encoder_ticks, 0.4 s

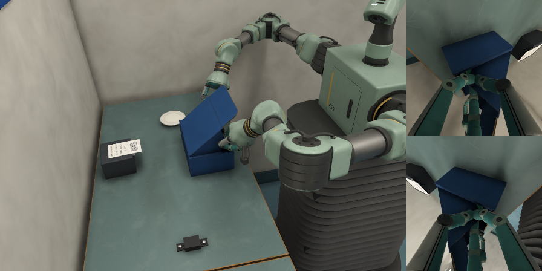R joints 106 79 -110 121 -89 50 43, 462 -280 112, 41 56 -72, -89 43 -17, 1, tips 0 -8 146, 6 1 145, -11 7 150. L joints 103 24 -106 128 -146 60 130, 458 -59 112, 43 -54 -72, 87 46 17, 2, tips 0 7 145, 5 -2 146, -11 -7 149. Torso joints 215. Base. Camera 630 785 796, -10 -80 -60, -98 17 -7
3255,2952,801,3425,1033,2613,2542,1,0,-8,146,6,1,145,-11,7,150,3216,2323,840,3503,382,2732,3530,2,0,7,145,5,-2,146,-11,-7,149,215,0,0,2048

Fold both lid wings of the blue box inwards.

3254,2951,801,3424,1037,2613,2538,2,0,3,139,-10,-6,135,11,-7,135,3214,2325,841,3502,387,2725,3526,27,0,23,146,19,-11,147,-20,-11,146,215,0,0,2048
